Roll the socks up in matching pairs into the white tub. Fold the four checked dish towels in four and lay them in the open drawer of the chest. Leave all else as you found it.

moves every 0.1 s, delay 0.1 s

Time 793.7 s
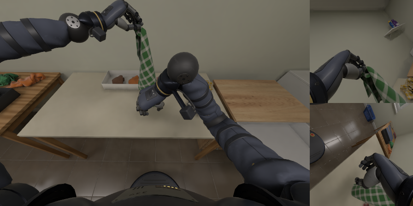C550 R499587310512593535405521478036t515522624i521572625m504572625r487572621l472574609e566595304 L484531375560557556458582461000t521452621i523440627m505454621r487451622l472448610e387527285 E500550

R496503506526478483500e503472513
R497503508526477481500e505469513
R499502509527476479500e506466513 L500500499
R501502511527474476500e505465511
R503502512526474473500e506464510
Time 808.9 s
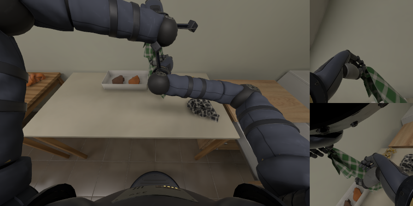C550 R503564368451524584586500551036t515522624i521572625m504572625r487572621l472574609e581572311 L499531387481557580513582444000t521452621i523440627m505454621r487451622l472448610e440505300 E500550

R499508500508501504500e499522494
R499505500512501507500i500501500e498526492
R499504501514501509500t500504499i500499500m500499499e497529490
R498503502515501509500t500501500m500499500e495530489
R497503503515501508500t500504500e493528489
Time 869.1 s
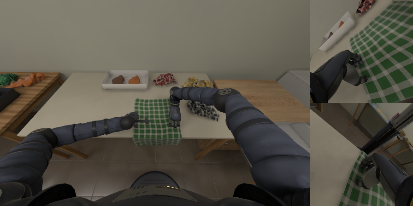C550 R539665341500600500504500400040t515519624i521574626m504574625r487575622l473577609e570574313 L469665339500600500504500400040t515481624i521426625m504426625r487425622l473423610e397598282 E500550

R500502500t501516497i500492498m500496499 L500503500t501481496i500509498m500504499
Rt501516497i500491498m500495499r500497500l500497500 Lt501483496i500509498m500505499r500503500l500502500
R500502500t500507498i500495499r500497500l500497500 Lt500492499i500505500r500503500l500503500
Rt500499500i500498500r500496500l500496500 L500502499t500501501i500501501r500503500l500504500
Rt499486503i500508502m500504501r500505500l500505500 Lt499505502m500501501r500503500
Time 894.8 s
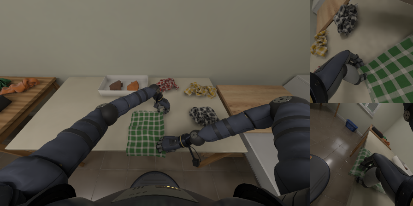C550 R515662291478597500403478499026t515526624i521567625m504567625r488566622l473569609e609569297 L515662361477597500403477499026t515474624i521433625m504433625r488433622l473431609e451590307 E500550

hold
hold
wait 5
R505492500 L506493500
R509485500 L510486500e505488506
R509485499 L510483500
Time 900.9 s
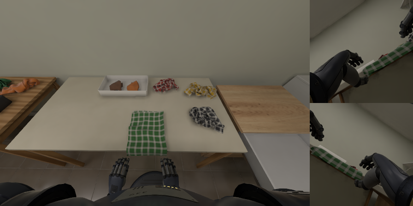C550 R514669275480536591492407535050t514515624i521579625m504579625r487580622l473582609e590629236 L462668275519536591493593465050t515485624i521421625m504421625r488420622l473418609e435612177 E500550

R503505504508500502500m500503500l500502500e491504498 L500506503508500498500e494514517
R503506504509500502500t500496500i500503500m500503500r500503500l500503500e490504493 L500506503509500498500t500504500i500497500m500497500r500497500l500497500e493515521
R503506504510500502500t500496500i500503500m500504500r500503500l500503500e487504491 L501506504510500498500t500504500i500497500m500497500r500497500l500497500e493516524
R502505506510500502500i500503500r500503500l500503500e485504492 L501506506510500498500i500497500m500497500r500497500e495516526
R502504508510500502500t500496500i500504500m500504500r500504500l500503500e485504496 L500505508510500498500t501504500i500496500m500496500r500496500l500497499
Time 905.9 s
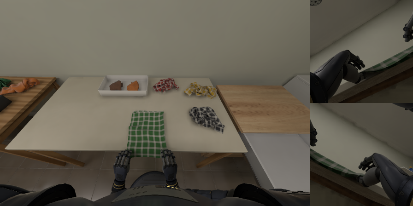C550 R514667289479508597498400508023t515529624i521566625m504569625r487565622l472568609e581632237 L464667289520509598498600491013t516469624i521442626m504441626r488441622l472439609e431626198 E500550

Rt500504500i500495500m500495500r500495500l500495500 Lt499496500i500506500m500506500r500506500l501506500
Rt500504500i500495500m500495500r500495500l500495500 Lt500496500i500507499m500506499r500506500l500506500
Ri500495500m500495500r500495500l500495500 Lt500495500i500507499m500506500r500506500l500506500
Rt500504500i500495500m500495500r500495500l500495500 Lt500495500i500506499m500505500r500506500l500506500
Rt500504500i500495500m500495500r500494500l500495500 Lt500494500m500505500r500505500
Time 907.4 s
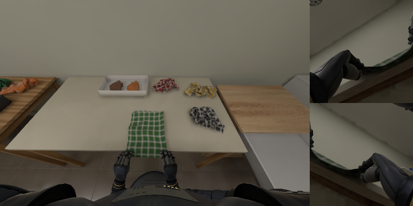C550 R514667289479508597498400508000t516538625i524552626m504553627r487547622l472549609e581632237 L464667289520509598498600491000t515463625i521450625m503450626r488453622l472451610e431626198 E500550

Ri494475488
hold
Ri496474487
Rt506544475
hold
Rt506544476
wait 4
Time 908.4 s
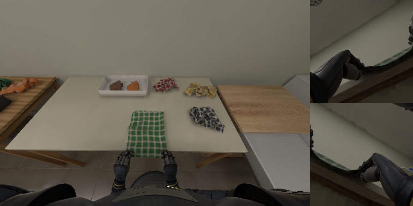C550 R514667289479508597498400508000t515538625i521552626m503553627r487548622l472549609e581632237 L464667289520509598498600491000t515463625i521450626m503450626r488453622l472451610e431626198 E500550

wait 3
R500492502497500499500 L500493502497500501500
R500484504494500499500 L500485504494500501500
R502480507492500499500 L500480506492500501500
R502478509491500498500t504537481i497477489m502487493 L500478508491500502500
R502476512490500497500t503530487i498482492m502489495 L500476511490500502500m502513493
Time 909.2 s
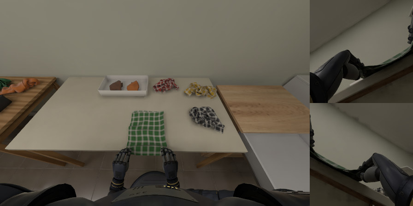C550 R514660291479518596496402518000t515538625i521552626m503553627r487548622l472549609e588629237 L464660291520518596497598482000t516461625i521449626m503452626r488453622l472451610e429622192 E500550

R502475514489500497500t502524491i498485494m501491496 L501475514489500502500t505460477
R503475518488500498500m501491496 L502475518488500503500
R503476521488500498500t503526490i499484494 L503476520488500503500
R503479522489500498500 L503479521490500502500
R503483520491500498500t503530487i499482492m501490495 L504483521491500502500
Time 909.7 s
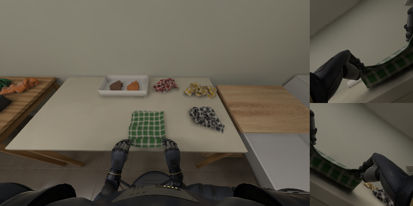C550 R515648300481540590491408539000t515538626i520552626m504553627r487547622l472549609e601623238 L465648300519539590492592461000t516461624i521449626m504452626r488453622l472451610e426616184 E500550

R503487519493499498500t502524491i499486495m500491496 L504486520492500502500
R503490516494499499500 L503489516493500501500
R502494509496500500500 L502494509496500501500
R500497503 L500498503
hold
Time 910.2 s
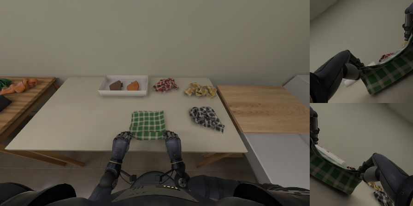C550 R516643308481550584489414549000t515537626i521552626m503553627r487547622l472549609e605620241 L467643308517550585490587451000t516461624i521449626m504452626r488453622l472451610e429617184 E500550

hold
hold
R500498500e500496501 L500497500e499497500
R500492500e500491501 L500491500e499491500
R500485500e500484500 L500485500e500485500
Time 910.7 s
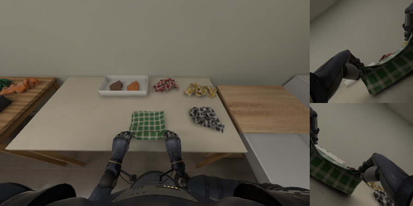C550 R516643308481550585489413549000t515537626i521552626m503553627r487547622l472549609e605620241 L466643308517550585490587451000t516461624i521449626m504452626r488453622l472451610e429617184 E500550

R500479500e501480500 L500480500e500480500
R500474500e502478500 L500475500e500478499
R500475500e501478500 L500475500e500478498
R501477500e501478500 L500476500e500478499
R500478499e501478500 L500478499e500478499
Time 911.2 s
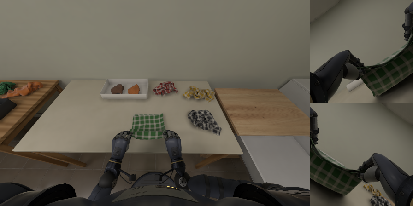C550 R516642308481550585489413549000t515537626i521552626m503553627r487547622l472549609e606621241 L467642308517550585490587451000t516461624i521449626m504452626r488453622l472451610e429618184 E500550

R500479499e500479500 L500479499e500479500
R500480500e500480500 L500480500e500480500
R500480500e500480500 L500480500e500480500
R500480500e500480500 L500480500e500480500
R500481500e500480500 L500481500e500480500
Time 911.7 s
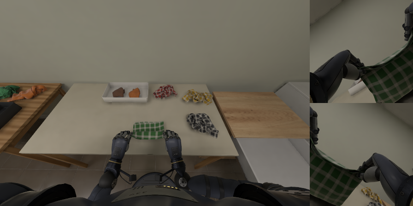C550 R516641308481550585489413549000t515537626i521552626m503553627r487547622l472549609e606621241 L467642308517550585490587451000t516461624i521449626m504452626r488453622l472451610e429618184 E500550

R500481500e500480500 L500481500e500480501
R500480500e500480500 L500480500e500480501
R500480500e500480500 L500480500e500480500
R500482500e499480500 L500483500e500480501
R500488500e499482500 L500488500e499483502
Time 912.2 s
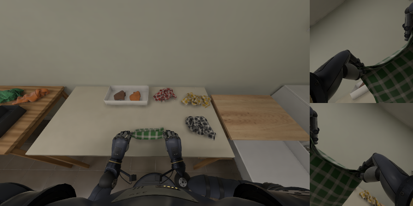C550 R516642308481550585489413549000t515537626i521552626m503553627r487547622l472549609e606621241 L467642308517550585490587451000t516461624i521449626m504452626r488453622l472451610e429618184 E500550

R500495500e499491500 Le499491502
hold
L500499500
hold
hold
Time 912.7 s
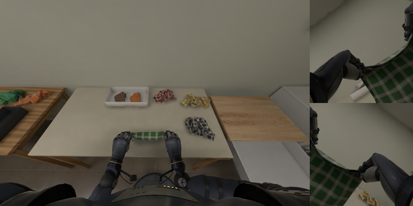C550 R516643308481550585490413549000t515537626i521552626m503553627r487547622l472549609e605620241 L467643308517550585490587451000t516461624i521449626m504452626r488453622l472451610e429617184 E500550

hold
R502495505498500499500 L502495505498500500500
R503490510497500499500 L503490510497500500500
R505487513496500499500 L504487514496500501500
R506486515496500499500 L505486515495500501500
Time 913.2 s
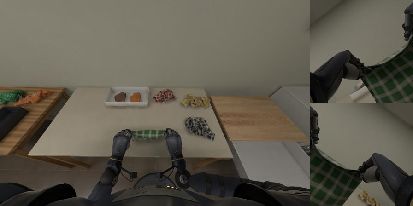C550 R517641311482553583489415551000t515537626i521552626m503553627r487547622l472549609e606619242 L468641310517552583490585449000t516461624i521449626m504452626r488453622l472451610e431618185 E500550

R506483517495500499500 L506484516495500501500
R506481517494500499500 L507482517495500502500
R507479518494500498500 L507479519494500502500
R507477519494500498500 L507477519493500501500
R508476519494500499500 L507476519493500501500
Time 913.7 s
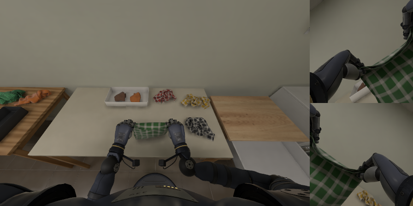C550 R521631320483562577486421560000t515537626i521552626m503553627r487547622l472549609e610615247 L471632320516561577488579440000t516461624i521449626m504452626r488453622l472451610e441623190 E500550

R507476519493500499500e507489519 L507475518493500502500e523512524
R507477517494501498500e506489520 L507476517494500502500e515512527
R506478515495501498500 L506478516495500501500e511511529
R504479513495500499500 L505480513495500501500e507510528
R504481511495500499500 L504481510495500501500e502510527
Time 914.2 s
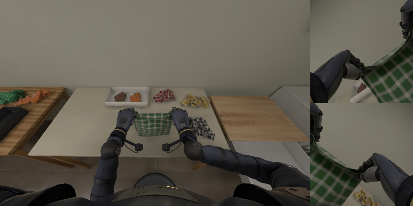C550 R524620329485570570485429569000t515537626i521552626m503553627r487547622l472549609e613610256 L475620329514570570486571431000t516460624i521449626m504452626r488453622l472451610e453629203 E500550

R504484509496500499500 L504483509496500501500e497509527
R503486507497500499500 L503486508497500500500e494507524
R502491504 L501492505498500500500
hold
R500500500
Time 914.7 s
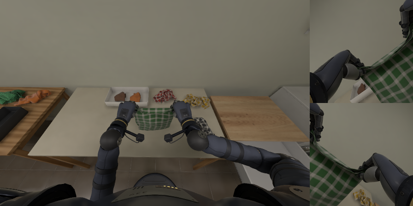C550 R526613332486574566484433572000t515537626i521552626m503553627r487547622l472549609e615606262 L476613332514575565485567427000t516460624i521449626m504452626r488453622l472451610e452633215 E500550

hold
hold
R500500500 L500500500 E500511
E500532
E500552
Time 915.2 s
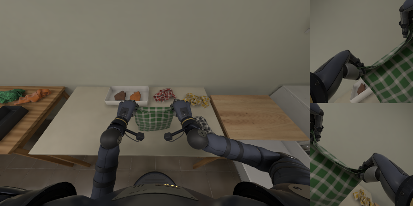C552 R526613333486574566484433572000t515537626i521552626m503553627r487547622l472549609e614605263 L476613333514574565485567427000t516460624i521449626m504452626r488453622l472451610e452632216 E500551

E500556
E500540
hold
hold
hold
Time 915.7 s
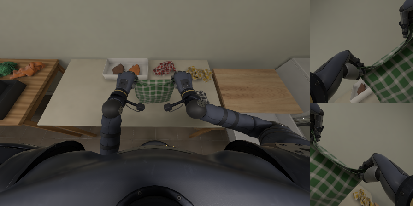C564 R526608336486574566484433572000t515537626i521552626m503553627r487547622l472549609e614601266 L476608336514574565485567427000t516460624i521449626m504452626r488453622l472451610e452628219 E500564

hold
hold
hold
hold
B500500497
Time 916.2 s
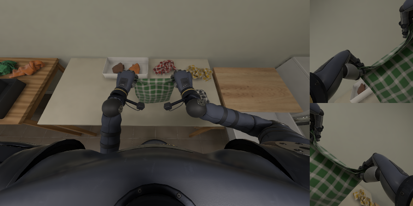C564 R526608336486574566484433572000t515537626i521552626m503553627r487547622l472549609e614601266 L476608336514574565485567427000t516460624i521449626m504452626r488453622l472451610e452628219 E500564

B500500492
B500500486
B500500479
L501500500 B500500473
B500500467
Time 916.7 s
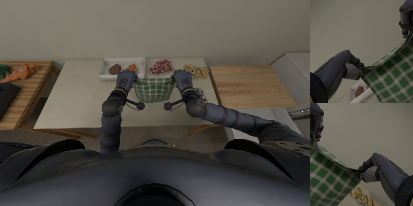C564 R526608336486574566484433572000t515537626i521552626m503553627r487547622l472549609e615601266 L476608336514574565485567427000t516460624i521449626m504452626r488453622l472451610e452628219 E500564

R501500500 B500500462
B500500457
B500500452
L501499499500501500500 B500500446
R501499499 B500500442
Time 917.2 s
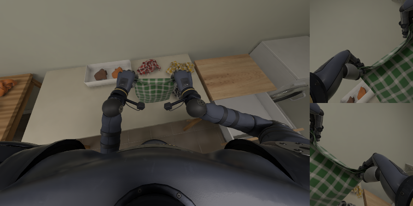C564 R526608336486574566484433572000t515537626i521552626m503553627r487547622l472549609e615601266 L476608336514574565485567427000t516460624i521449626m504452626r488453622l472451610e452628219 E500564

B500500437
L500500500 B500500433
B500500430
B500500427
Ri499486494 B500500423
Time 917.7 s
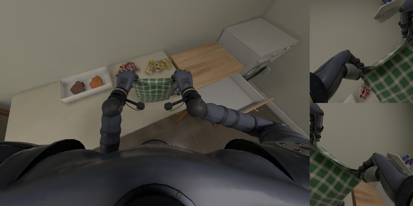C564 R526608336486574566484433572000t514537626i521552626m503553627r487547622l472549609e613601269 L477608336514574565485567427000t516460624i521449626m504452626r488453622l472451610e452628218 E500564

B500500420
B500500419
B500500417
B500500415
B500500414
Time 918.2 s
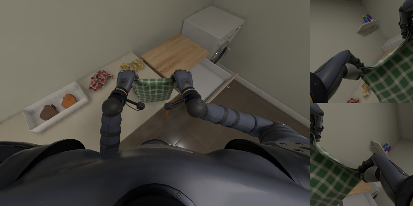C564 R526608336486574566484433572000t515537626i523551626m503553627r487547622l472549609e613601269 L477608336514574565485567427000t516460624i521449626m504452626r488453622l472451610e452628218 E500564

L501500500 B500500414
B500500414
B500500414
B500500415
B500500417
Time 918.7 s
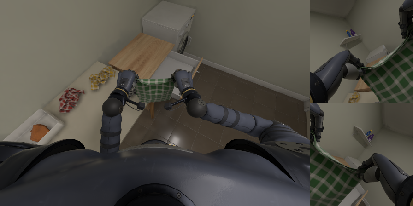C564 R526608336486574566484433572000t515537626i523551626m503553627r487547622l472549609e615601265 L477608336514574565485567427000t516460624i521449626m504452626r488453622l472451610e452628220 E500564

Lm501513492 B500500419
R500500500 B500500421
B500500424
B500500427
L499499499 B500500430
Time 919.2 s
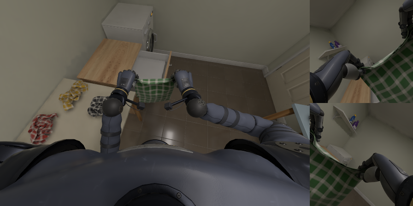C564 R526608336486574566484433572000t515537626i523551626m503553627r487547622l472549609e613601269 L477608336514574565485567427000t516460624i521449626m503452626r488453622l472451610e452628218 E500564

B500500434
B500500438
B500500443
L499500500 B500500447
B500500452
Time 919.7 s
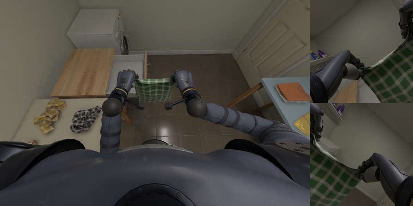C564 R526608336486574566484433572000t515537626i523551626m503553627r487547622l472549609e614601268 L477608336514574565485567427000t516460624i521449626m503452626r488453622l472451610e452628219 E500564

R499500500 B500500458
B500500464
B500500469
L499500500 B500500475
B500500481
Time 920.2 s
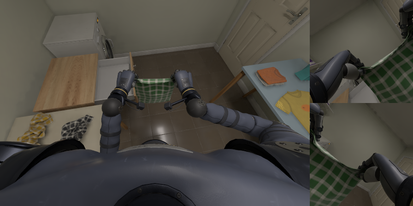C564 R526608336486574566484433572000t515537626i523551626m503553627r487547622l472549609e614601267 L476608336514574565485567427000t516460624i521449626m503452626r488453622l472451610e452628219 E500564

R499500500 B500500487
L499500500 B500500493
B501500498
B505500500
B510500501
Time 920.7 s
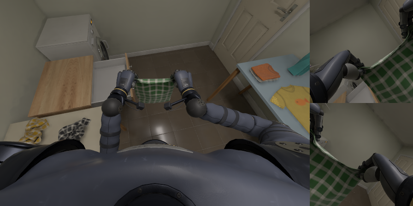C564 R526608336486574566484433572000t515537626i523551626m503553627r487547622l472549609e615601266 L476608336514574565485567427000t516460624i521449626m503452626r488453622l472451610e451628220 E500564

B515500501
L500501502 B521500501
B527500500
B531500500
B536500500
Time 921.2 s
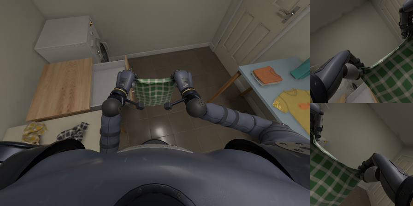C564 R526608336486574566484433572000t515537626i523551626m503553627r487547622l472549609e614601266 L476608336514574565485567427000t516460624i521449626m503452626r488453622l472451610e451628220 E500564

B541500501
B545500501
B549500500
B554500500
B557500500
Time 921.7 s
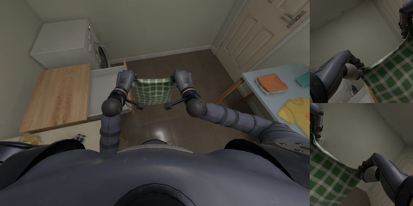C564 R526608336486574566484433572000t515537626i523551626m503553627r487547622l472549609e615601263 L476608336514574565485567427000t516460624i521449626m503452626r488453622l472451610e451628217 E500564

B560500501
B563500501
B566500501
B569500500
B571500500
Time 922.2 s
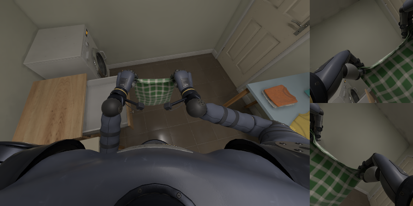C564 R526608336486574566484433572000t515537626i523551626m503553627r487547622l472549609e615601262 L476608336514574565485567427000t516460624i521449626m503452626r488453622l472451610e451628216 E500564

B572500500
B573500501
B574500501
B575500501
B575500500
